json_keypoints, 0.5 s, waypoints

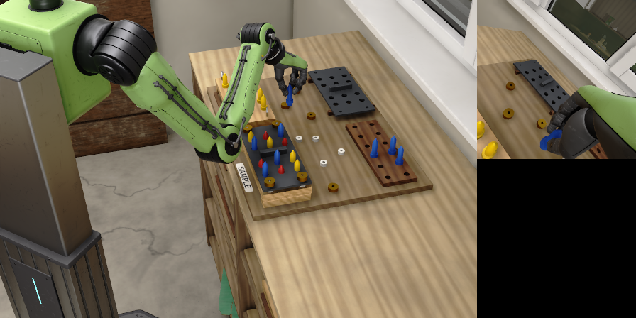R 559 -290 143, 0 -1 -100, 88 -47 0, 7, tips 14 35 125, 24 57 126, 6 58 125, -10 41 61. Base. Camera -806 -963 1060, 68 42 -60, 50 -86 -4
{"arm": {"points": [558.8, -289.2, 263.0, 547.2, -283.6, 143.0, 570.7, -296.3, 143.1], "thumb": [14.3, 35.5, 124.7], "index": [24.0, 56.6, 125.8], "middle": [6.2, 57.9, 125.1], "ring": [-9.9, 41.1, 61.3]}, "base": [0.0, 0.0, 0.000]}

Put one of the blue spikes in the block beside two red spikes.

{"arm": {"points": [521.0, -192.2, 283.4, 510.7, -190.8, 163.4, 530.5, -193.8, 163.4], "thumb": [15.9, 40.5, 123.6], "index": [23.2, 53.2, 124.8], "middle": [6.3, 56.1, 124.3], "ring": [-9.9, 40.7, 61.4]}}
